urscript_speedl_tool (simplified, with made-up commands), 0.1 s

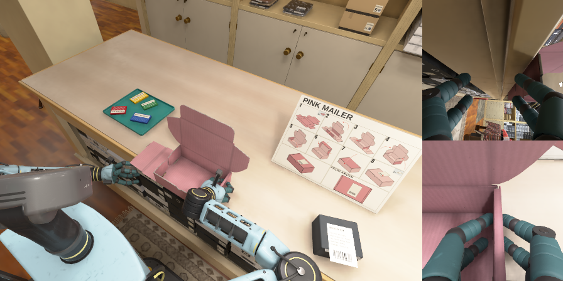R 56 762 439, 40 66 64, 85 0 -53, 4, tips 19 -4 131, 19 16 129, -19 17 128, -19 -14 127. L -312 852 550, 99 11 12, 11 -99 1, 59, tips 18 38 131, 19 -38 131, -19 -38 131, -19 38 131. Base. Camera 1701, 2 75 66, 100 -2 0

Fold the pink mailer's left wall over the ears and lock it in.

right: speedl(in_tool([0.000, 0.000, 0.000, 0.00, 0.00, 0.00]), a=5)
right: rq_move(255)
right: set_thumb([0.000, 0.000, 0.000])
right: set_index([0.000, 0.000, 0.000])
right: set_middle([0.000, 0.000, 0.000])
right: set_ring([0.000, 0.000, 0.000])
left: speedl(in_tool([-0.016, 0.150, 0.007, 0.11, -0.08, -0.08]), a=5)
left: rq_move(119)
left: set_thumb([0.000, 0.000, 0.000])
left: set_index([0.000, 0.000, 0.000])
left: set_middle([0.000, 0.000, 0.000])
left: set_ring([0.000, 0.000, 0.000])
set_base([0.000, 0.000, 0.00])
